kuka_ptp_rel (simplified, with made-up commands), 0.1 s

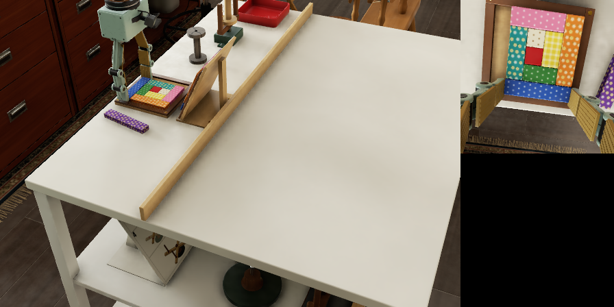R joints 1 65 62 0 53 96, 1041 -10 836, 0 0 -100, -99 11 0, 110. Torso joints 160. Base. Camera -192 -751 1716, 73 27 -63, 33 -94 -2

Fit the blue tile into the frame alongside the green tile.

PTP_REL {A1 -0.06, A2 0.04, A3 0.02, A4 -0.17, A5 -0.05, A6 0.18}
GRIP(125.4)
